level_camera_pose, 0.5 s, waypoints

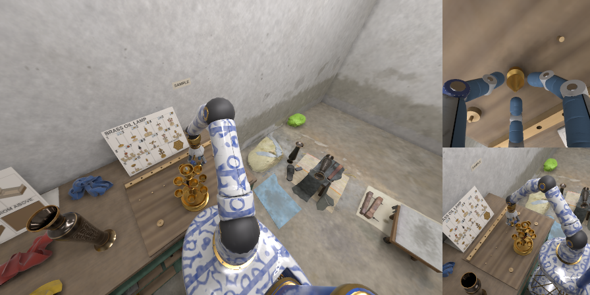R -142 766 561, 1 100 -1, -82 1 58, 36, tips 0 -26 147, 22 13 146, -23 13 147. Base. Camera 826, 0 75 66, 100 0 0
R464691390501600499418501558036t500500500i500500500m500500500 B500500500

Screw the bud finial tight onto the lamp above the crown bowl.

R465699390500600499418501558035
